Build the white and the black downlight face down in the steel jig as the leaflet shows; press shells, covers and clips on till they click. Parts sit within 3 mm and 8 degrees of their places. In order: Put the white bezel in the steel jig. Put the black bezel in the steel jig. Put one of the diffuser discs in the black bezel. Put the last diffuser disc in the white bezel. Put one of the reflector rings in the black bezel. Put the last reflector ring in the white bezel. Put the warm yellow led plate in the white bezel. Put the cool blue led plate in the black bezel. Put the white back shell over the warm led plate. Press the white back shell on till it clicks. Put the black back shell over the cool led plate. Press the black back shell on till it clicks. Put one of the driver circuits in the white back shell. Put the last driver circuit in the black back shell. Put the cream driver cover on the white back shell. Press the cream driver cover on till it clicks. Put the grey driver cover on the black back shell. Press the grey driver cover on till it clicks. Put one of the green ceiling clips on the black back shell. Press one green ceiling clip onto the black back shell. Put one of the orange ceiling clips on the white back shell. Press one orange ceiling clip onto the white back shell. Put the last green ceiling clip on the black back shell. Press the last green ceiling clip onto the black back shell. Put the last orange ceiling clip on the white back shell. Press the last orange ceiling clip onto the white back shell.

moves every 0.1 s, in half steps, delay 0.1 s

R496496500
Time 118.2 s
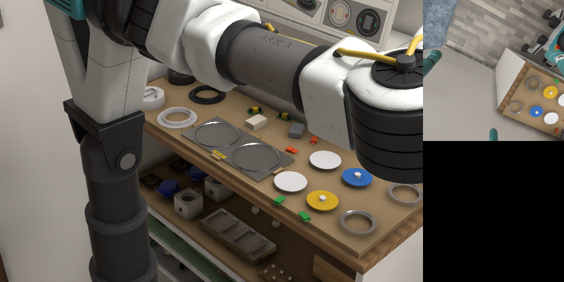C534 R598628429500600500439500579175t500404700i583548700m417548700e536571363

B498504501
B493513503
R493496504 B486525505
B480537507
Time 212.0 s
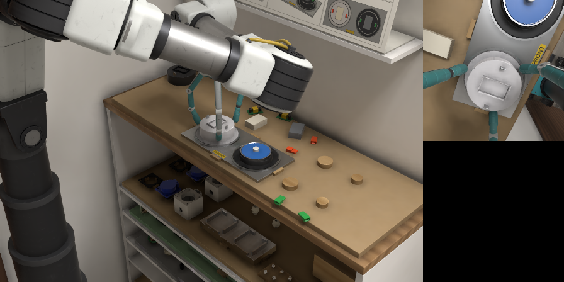C534 R499698563500600499415499447092t500447700i545526699m454526699e522621475

R496464500
R496478500502500499500
R495492498
hold
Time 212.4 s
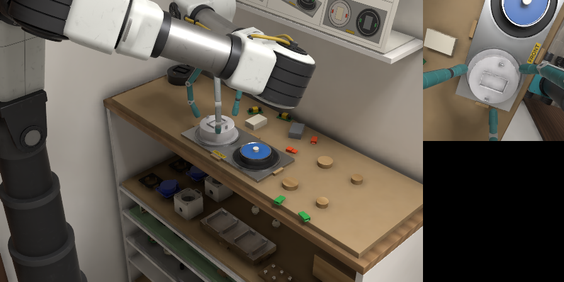C534 R499693563500600499415500447091t500448700i545526699m455526699e523619475

hold
Rt500503500i497499500m503499500
Rt500508500i493496500m507496500
Rt500504500i495497500m506497500
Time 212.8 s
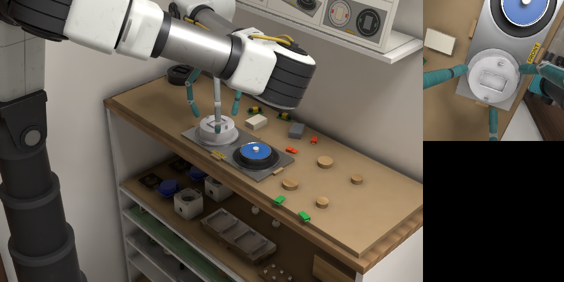C534 R499693563500600500415500447088t500449700i544525699m456525699e523619475

Rt500518497i478487496m522487496
Rt500503500i498498500m502499500
Rt500510499i490494497m510494497
R498500501t500495500i508505501m492505501
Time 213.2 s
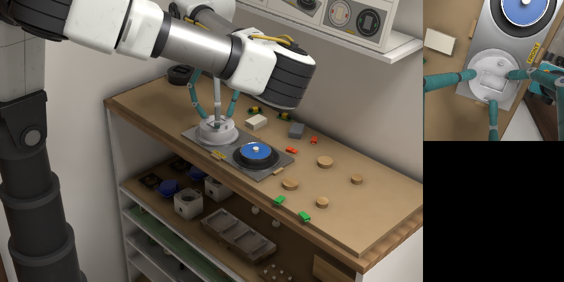C534 R499693563500600500415500447061t500461699i531518698m469518698e523619475

R497508499
R497516499
R497522497i502501500m498501500
R497522497
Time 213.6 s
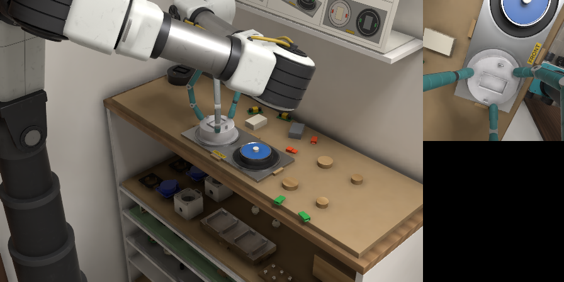C534 R499694563500600500415500447070t500458698i536521698m464521698e523619475

R496528495
R498532495
R498532495
hold
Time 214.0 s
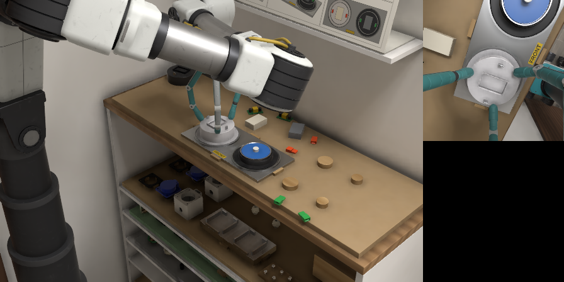C534 R499695563500600500415500447070t500458698i536521696m464521697e523620475

Ri500500503
hold
Ri500500504m499501502
Rt500500501
R496520495t500496503i504502506m496503504
R497502499t500495503m495503504
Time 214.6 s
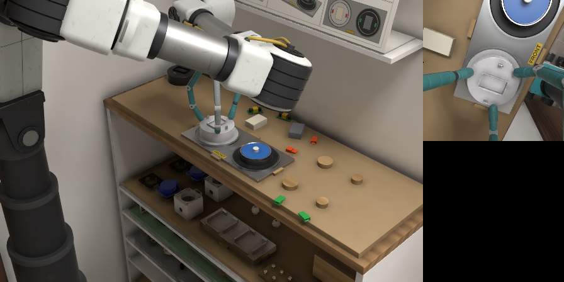C534 R499695563500600500415500447070t500458698i536521696m464521697e523620475

R498490501t500495502i506503506
R498488501t500495501i502502502m494505503
R493476508500502500500t500496500i500500499m494504502
R482458519500508500500t500500499i498499497m500500499
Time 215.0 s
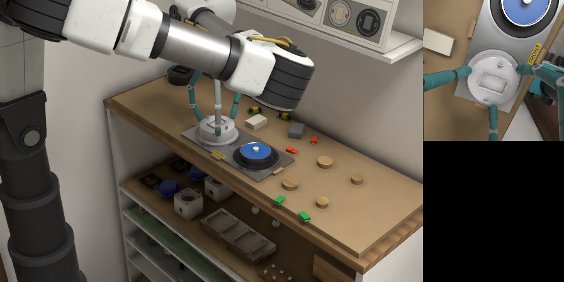C534 R499694563500600500415500447081t500453701i542524703m460523701e523619475

R467456543503520501500t500502499m502498498
R450472573503534501500
R436492597503544503500t500494499i506503499m495503499
R429502611502550504500t500491500i508505500m492505500
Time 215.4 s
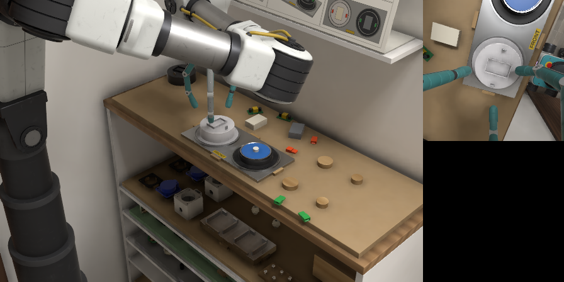C534 R495688569499600501410500456078t500454700i540523700m460523700e522619481

R425504612502552504500i507504500m493504500
R425504612503554503500
R425504611505554502500
R427504612505552502500
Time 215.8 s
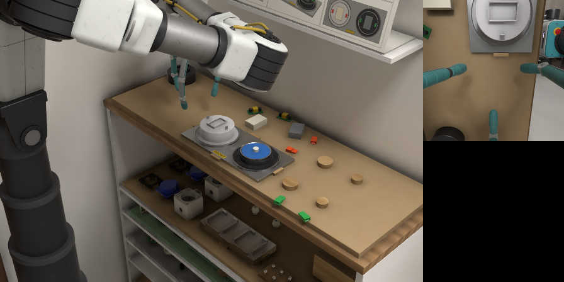C534 R482689588497600502401498486096t500445700i547527700m453527700e513623501

R433502615503550503500
R445502621503550503500
R462502625503548503500
R483502628504544500500
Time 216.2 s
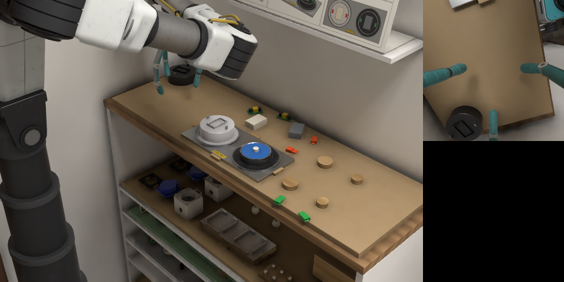C534 R471690609496600504402496517096t500445700i547527700m453527700e500625518

R505502627504538500500
R522502622504530500500
R532500606503522501500
R532498582504516500500
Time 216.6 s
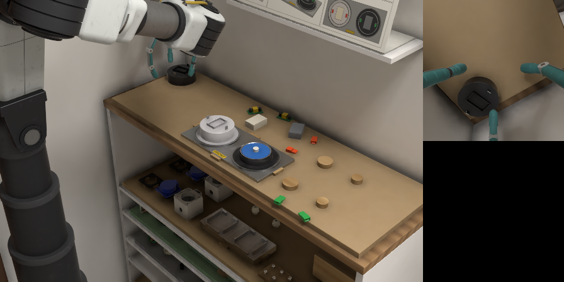C534 R470691631496600506408494540096t500445700i547527700m453527700e486620535

R525496555504510500500
hold
hold
hold
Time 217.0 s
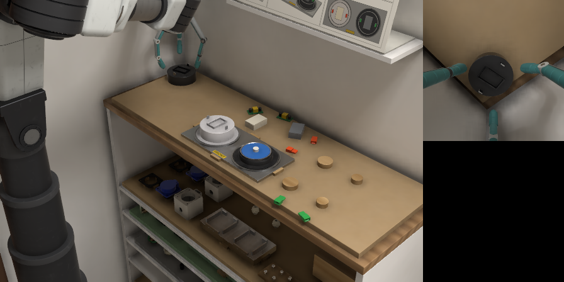C534 R475691642496600507412493547096t500445700i547527700m453527700e475613545

hold
hold
hold
hold
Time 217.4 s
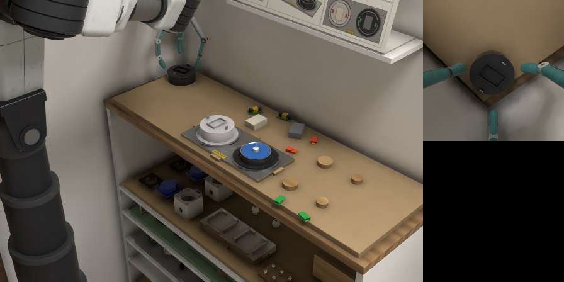C534 R475691643496600508412493547096t500445700i547527700m453527700e476613545

hold
R498500496
hold
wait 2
R499516498
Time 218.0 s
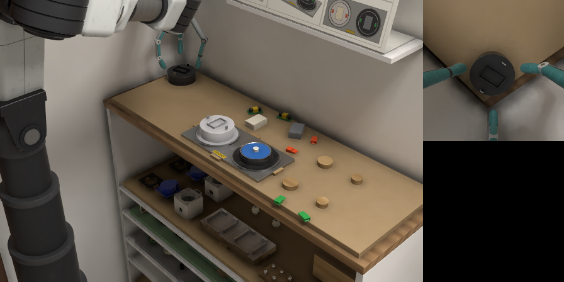C534 R475691642496600508412493547096t500445700i547527700m453527700e476613544

R499534498
R499546498
R499542498
R499530498
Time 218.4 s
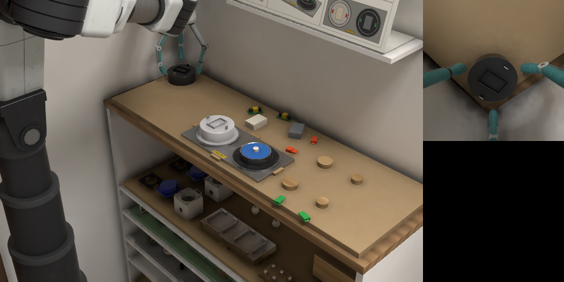C534 R475697642496600508412493547096t500445700i547527700m453527700e474615545

R497518499
hold
hold
R498500496
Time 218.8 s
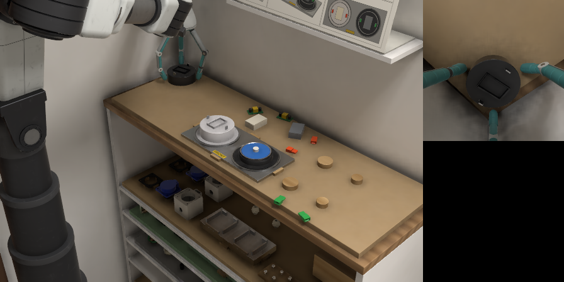C534 R475700643496600508412493546096t500445700i547527700m453527700e471616545

Rt500502500i498499500m502499500
Rt500508500i493496500m507496500
Rt500512500i490494500m510494500
Rt500501500i498499500m502499500
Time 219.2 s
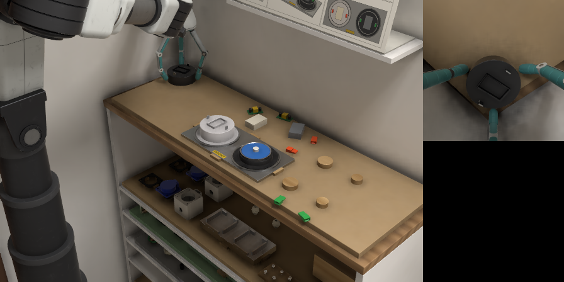C534 R475701642496600508412493546086t500451700i543525700m457525700e471616545

Rt500507499i490494499m510494499
Rt500517497i478487496m522487496
Rt500527495i467481492m533481492
Rt500525495
hold
Rt500522496
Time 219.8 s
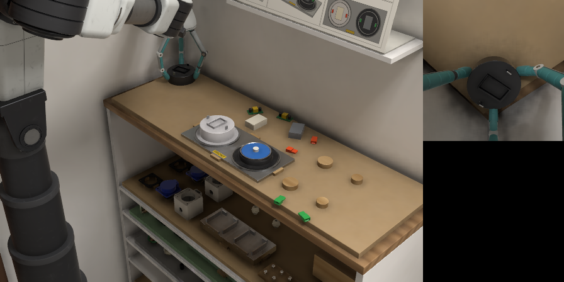C534 R475701642496600508412493547078t500456698i540523699m460523699e471616545

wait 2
R497466499
R497432497499502498500e529476496
R493400484499504498500e555476482
R485390463498510501500e570486466
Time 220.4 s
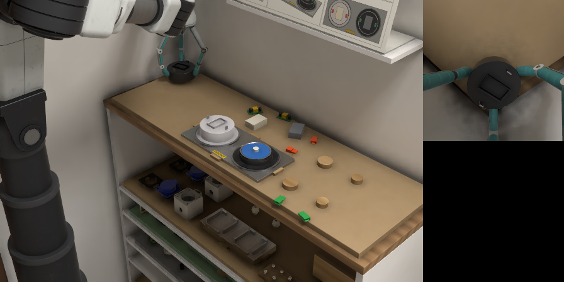C534 R475696643496600508412493547078t500456698i540524699m460523699e474615545

R476410427498518501500t500521497i469482493m531483493e584514443
R469440398498528501500
R471472373498536501500
R481488364499542503500
